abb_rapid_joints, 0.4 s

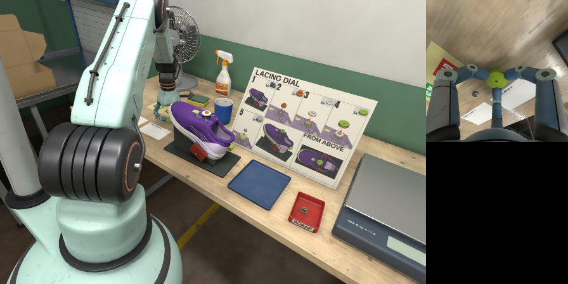R joints -35 51 79 -5 45 -158, 481 346 16, 0 0 -100, -96 -28 0, 29, tips 0 -23 132, 19 11 132, -19 11 131. Torso joints 306. Base. Camera -149 -314 572, 67 45 -59, 60 -80 6
MoveAbsJ [-35.0,51.4,78.8,-4.8,45.3,-157.8], vmax, fine, tool0;
g_MoveTo 28.6;
Set_thumb [0.0,-23.2,131.5];
Set_index [18.9,10.5,131.6];
Set_middle [-19.2,11.0,131.4];
Set_torso [306.4];
Set_base [0.0,0.0,0.0];

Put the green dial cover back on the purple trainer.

MoveAbsJ [-35.1,47.7,79.2,-4.5,48.5,-158.1], vmax, fine, tool0;
g_MoveTo 14.1;
Set_thumb [0.0,-14.9,127.4];
Set_index [7.2,4.3,124.5];
Set_middle [-7.6,4.6,124.3];
